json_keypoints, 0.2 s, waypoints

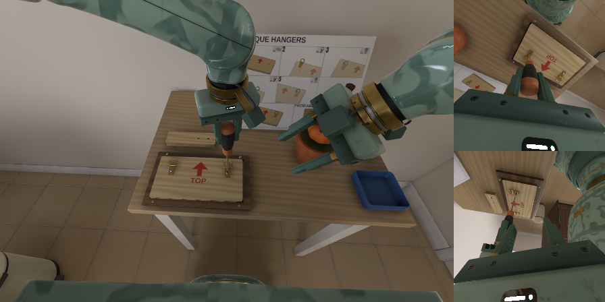R 346 -114 235, 5 59 -80, -93 -26 -25, 56. L 421 7 190, 2 0 -100, -28 96 -1, 29. Base. Head 1 54. Camera 139 1 515, 59 1 -80, 2 -100 0
{"right": {"points": [340.5, -184.9, 331.4, 381.9, -103.8, 244.5, 311.0, -123.9, 225.3]}, "left": {"points": [418.2, 7.2, 309.7, 414.0, 30.3, 189.6, 427.6, -16.4, 190.0]}, "base": [0.0, 0.0, 0.000], "head": [0.024, 0.935]}

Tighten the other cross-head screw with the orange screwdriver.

{"right": {"points": [340.9, -184.7, 331.6, 382.4, -103.5, 244.8, 311.5, -123.6, 225.5]}, "left": {"points": [421.1, 7.1, 306.3, 424.6, 16.7, 186.3, 420.2, -3.1, 186.3]}, "base": [0.2, 0.0, 0.000]}
